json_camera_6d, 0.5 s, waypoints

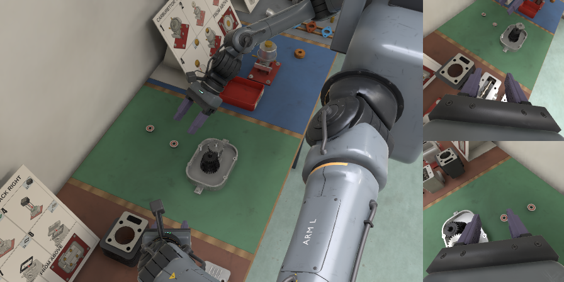R -77 -52 1260, -57 78 24, -64 -61 47, 57. L -93 198 971, -2 -12 99, 100 0 2, 52. Base. Camera 1068, 1 -62 -78
{"right": {"position": [-0.077, -0.052, 1.260], "rotation": [-0.514, -0.116, -0.850, -0.638, -0.611, 0.469], "gripper": 0.057}, "left": {"position": [-0.093, 0.198, 0.971], "rotation": [0.003, -0.993, -0.121, 1.000, 0.000, 0.020], "gripper": 0.052}, "base": [0.000, 0.000, 0.000]}

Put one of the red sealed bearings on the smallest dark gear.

{"right": {"position": [-0.198, -0.074, 1.351], "rotation": [-0.587, -0.247, -0.771, -0.433, -0.709, 0.557], "gripper": 0.041}, "left": {"position": [-0.093, 0.198, 0.971], "rotation": [0.003, -0.993, -0.121, 1.000, 0.000, 0.020], "gripper": 0.052}, "base": [0.000, 0.000, 0.000]}
